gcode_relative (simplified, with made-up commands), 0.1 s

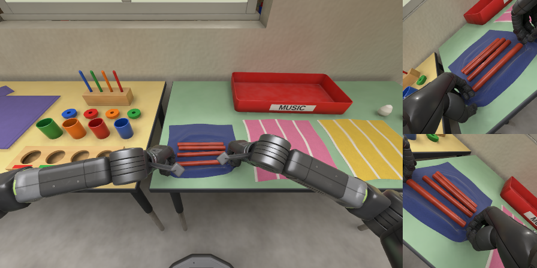R 450 -107 16, -3 7 -100, 98 18 -2, 0, tips 13 50 120, 18 61 126, 4 55 124, -12 53 121, -28 55 110. L 433 110 15, 2 -7 -100, -98 17 -3, 16, tips 15 -33 123, 21 -63 125, 4 -64 125, -12 -60 121, -28 -62 109. Base. Head 0 40. Camera 141 0 511, 68 0 -74, 0 -100 0

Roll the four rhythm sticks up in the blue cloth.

T2 G91 G1 X1.6 Y0.5 Z0.0 A0.0 B0.0 C0.0 S12.3
